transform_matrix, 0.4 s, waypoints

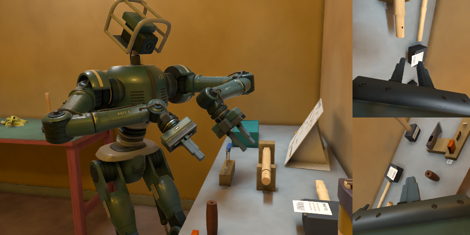R 548 -113 230, 79 18 -59, -17 -86 -48, 0. L 550 102 222, 60 31 -74, 68 28 67, 28. Base. Camera 1237 -738 533, -77 61 -19, 62 78 -3
right matrix: 0.589 -0.168 0.791 0.548 -0.480 -0.860 0.175 -0.113 0.650 -0.483 -0.587 0.230; gripper: 0.000
left matrix: -0.419 0.684 0.597 0.550 0.907 0.285 0.311 0.102 0.042 0.672 -0.739 0.222; gripper: 0.028
base: 0.000 0.000 0.000

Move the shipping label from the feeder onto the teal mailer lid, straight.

right matrix: 0.588 -0.168 0.791 0.548 -0.480 -0.860 0.174 -0.113 0.651 -0.482 -0.586 0.230
left matrix: -0.419 0.683 0.598 0.549 0.907 0.285 0.310 0.102 0.041 0.673 -0.739 0.223
base: 0.029 -0.036 -0.065
